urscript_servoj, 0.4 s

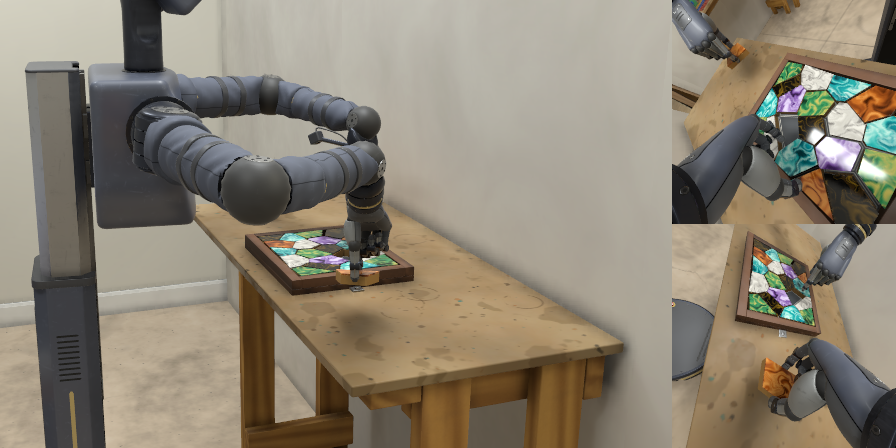R joints 84 78 -89 127 95 -61 -20, 391 -253 86, -7 -16 -98, 39 90 -18, 28, tips 15 16 124, 15 75 125, 7 44 65, -10 41 58, -22 41 53. L joints 87 33 -93 97 102 -69 -45, 480 68 69, 8 24 -97, 27 93 25, 43, tips 15 -7 124, 15 -86 125, 6 -44 67, -10 -41 59, -22 -40 53. Torso joints 695. Base. Camera -54 -1759 623, 25 93 -28, 97 -26 1
servoj([1.4583, 1.3533, -1.5500, 2.2086, 1.6540, -1.0713, -0.3500]) # right
rq_move(180) # right
set_thumb([0.015, 0.016, 0.124]) # right
set_index([0.015, 0.075, 0.125]) # right
set_middle([0.007, 0.044, 0.065]) # right
set_ring([-0.010, 0.041, 0.058]) # right
set_little([-0.022, 0.041, 0.053]) # right
servoj([1.5173, 0.5681, -1.6252, 1.6993, 1.7831, -1.2001, -0.7896]) # left
rq_move(142) # left
set_thumb([0.015, -0.007, 0.124]) # left
set_index([0.015, -0.086, 0.125]) # left
set_middle([0.006, -0.044, 0.067]) # left
set_ring([-0.010, -0.041, 0.059]) # left
set_little([-0.022, -0.040, 0.053]) # left
set_torso([0.695])
set_base([0.000, 0.000, 0.0000])

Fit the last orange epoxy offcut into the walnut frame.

servoj([1.4952, 1.0099, -1.5536, 2.2699, 1.2538, -1.2671, 0.7278]) # right
rq_move(220) # right
set_thumb([0.015, 0.024, 0.123]) # right
set_index([0.016, 0.067, 0.124]) # right
set_ring([-0.010, 0.042, 0.058]) # right
set_little([-0.021, 0.041, 0.053]) # right
servoj([1.5931, 0.7206, -1.5761, 1.7956, 1.8841, -1.2534, -0.7834]) # left
rq_move(130) # left
set_thumb([0.015, -0.004, 0.124]) # left
set_index([0.015, -0.089, 0.125]) # left
set_middle([0.006, -0.043, 0.074]) # left
set_ring([-0.009, -0.040, 0.064]) # left
set_little([-0.021, -0.039, 0.059]) # left
set_base([0.000, 0.000, 0.0001])
